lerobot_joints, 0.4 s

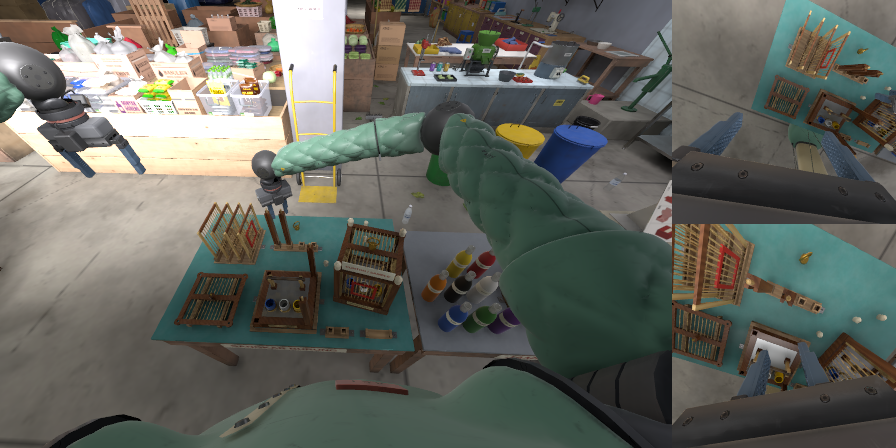R joints 87 13 -106 90 -93 73 53, 748 136 1067, -1 0 -100, 43 -90 0, 40. L joints 91 75 -81 112 93 -98 37, 675 492 1339, 0 0 -100, 0 -100 0, 110. Torso joints 922. Base. Head -7 49. Camera 143 -2 1678, 65 -8 -76, -12 -99 1
{"right_j1.pos": 86.8, "right_j2.pos": 12.8, "right_j3.pos": -106.4, "right_j4.pos": 90.1, "right_j5.pos": -93.4, "right_j6.pos": 72.8, "right_j7.pos": 52.5, "right_grip.pos": 36, "left_j1.pos": 90.6, "left_j2.pos": 74.9, "left_j3.pos": -81.3, "left_j4.pos": 112.0, "left_j5.pos": 93.2, "left_j6.pos": -98.3, "left_j7.pos": 37.3, "left_grip.pos": 100, "t1.pos": 922.0, "forward.pos": 0.0, "left.pos": 0.0, "turn_left.pos": 0.0, "pan.pos": -6.8, "tilt.pos": 48.7}

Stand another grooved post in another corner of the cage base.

{"right_j1.pos": 84.6, "right_j2.pos": 5.2, "right_j3.pos": -104.7, "right_j4.pos": 75.3, "right_j5.pos": -92.0, "right_j6.pos": 73.8, "right_j7.pos": 74.3, "right_grip.pos": 36, "left_j1.pos": 90.6, "left_j2.pos": 74.8, "left_j3.pos": -81.3, "left_j4.pos": 112.0, "left_j5.pos": 93.3, "left_j6.pos": -98.3, "left_j7.pos": 37.4, "left_grip.pos": 100, "t1.pos": 921.8, "forward.pos": 0.1, "left.pos": -0.1, "turn_left.pos": 0.0, "pan.pos": -6.7, "tilt.pos": 48.6}
